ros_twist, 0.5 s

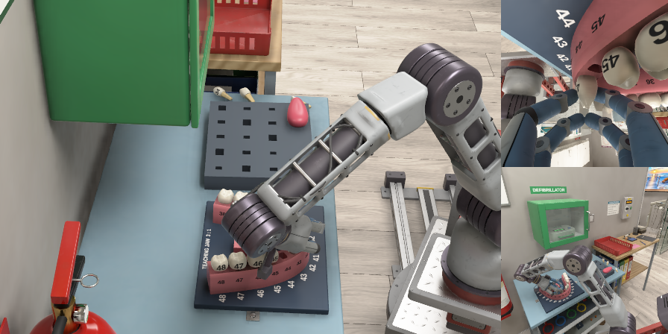R 604 -313 88, -77 6 -63, -7 -100 0, 13, tips 17 -14 145, 18 15 146, -18 7 144, -18 -7 144. Base. Camera 1702 52 1100, -73 -31 -60, -41 91 3

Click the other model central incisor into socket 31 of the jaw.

twist: {linear: {x: 0.000, y: 0.000, z: 0.006}, angular: {x: 0.00, y: 0.00, z: 0.00}}
gripper: {position: 0.025}
thumb: {thumb_x: 0.002, thumb_y: -0.014, thumb_z: 0.004}
index: {index_x: 0.000, index_y: 0.014, index_z: 0.001}
middle: {middle_x: 0.000, middle_y: 0.029, middle_z: 0.006}
ring: {ring_x: 0.000, ring_y: -0.026, ring_z: 0.005}
cmd_vel: {linear: {x: 0.000, y: 0.000}, angular: {z: 0.000}}
